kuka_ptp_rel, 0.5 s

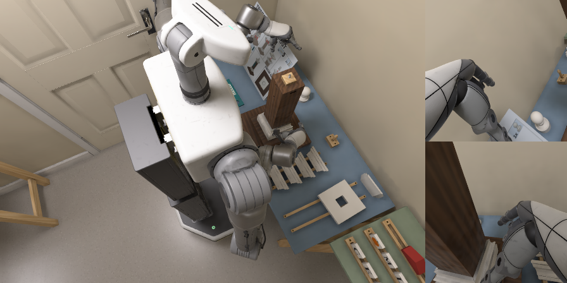R joints -8 20 -50 118 -9 -46 77, 411 6 857, 4 66 -75, 100 -8 -2, 74, tips 9 -10 133, 18 113 134, 7 47 89, -11 42 76. L joints 10 76 -45 122 13 -16 50, 540 303 992, 31 -21 -93, -76 53 -37, 71, tips 9 10 133, 17 -108 136, 7 -47 80, -11 -44 71. Torso joints 852. Base. Camera -9 -349 1997, 8 36 -93, 92 -39 -8

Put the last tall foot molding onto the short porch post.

R: GRIP(103.3)
R: SET_index({index_x 4.8, index_y 0.1, index_z 0.0})
R: SET_middle({middle_x 0.6, middle_y 62.0, middle_z 31.4})
R: SET_ring({ring_x -0.9, ring_y 68.4, ring_z 43.7})
L: GRIP(71.7)
